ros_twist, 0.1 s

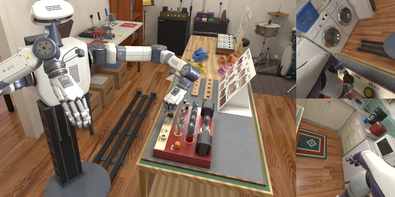R 524 -167 335, 0 0 -100, 100 0 0, 96, tips 15 -12 123, 21 106 124, 4 106 125, -13 107 122, -28 104 102. L 527 311 120, -1 0 -100, 8 100 0, 9, tips 15 -30 124, 16 -64 125, 7 -45 63, -10 -42 56, -22 -42 51. Base. Camera 1146 -461 788, -61 61 -51, 70 71 2

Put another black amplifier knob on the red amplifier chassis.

right_twist: {linear: {x: 0.000, y: 0.000, z: 0.000}, angular: {x: 0.00, y: 0.00, z: 0.00}}
right_gripper: {position: 0.096}
right_thumb: {thumb_x: 0.000, thumb_y: 0.000, thumb_z: 0.000}
right_index: {index_x: 0.000, index_y: 0.000, index_z: 0.000}
right_middle: {middle_x: 0.000, middle_y: 0.000, middle_z: 0.000}
right_ring: {ring_x: 0.000, ring_y: 0.000, ring_z: 0.000}
right_little: {little_x: 0.000, little_y: 0.000, little_z: 0.000}
left_twist: {linear: {x: 0.015, y: -0.024, z: -0.063}, angular: {x: 0.01, y: 0.00, z: -0.12}}
left_gripper: {position: 0.000}
left_thumb: {thumb_x: 0.000, thumb_y: 0.000, thumb_z: 0.000}
left_index: {index_x: 0.000, index_y: 0.000, index_z: 0.000}
left_middle: {middle_x: 0.000, middle_y: 0.000, middle_z: 0.000}
left_ring: {ring_x: 0.000, ring_y: 0.000, ring_z: 0.000}
left_little: {little_x: 0.000, little_y: 0.000, little_z: 0.000}
cmd_vel: {linear: {x: 0.000, y: 0.000}, angular: {z: 0.00}}
